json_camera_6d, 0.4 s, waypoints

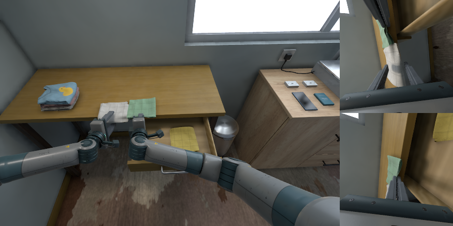R -145 18 833, -13 -42 90, 2 90 43, 3. L -292 30 841, 4 -43 90, 1 90 43, 58. Base. Head -3 49. Camera 1490, 0 -66 -75
{"right": {"position": [-0.145, 0.018, 0.833], "rotation": [0.992, -0.074, 0.107, 0.021, 0.903, 0.429], "gripper": 0.003}, "left": {"position": [-0.292, 0.030, 0.841], "rotation": [0.999, 0.004, -0.042, 0.014, 0.905, 0.426], "gripper": 0.058}, "base": [0.000, 0.000, 0.000], "head": [-0.050, 0.851]}

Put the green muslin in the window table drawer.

{"right": {"position": [-0.145, 0.018, 0.834], "rotation": [0.992, -0.074, 0.107, 0.021, 0.904, 0.427], "gripper": 0.000}, "left": {"position": [-0.293, 0.021, 0.843], "rotation": [0.999, 0.004, -0.044, 0.016, 0.904, 0.426], "gripper": 0.051}, "base": [0.000, 0.000, 0.000], "head": [-0.051, 0.851]}
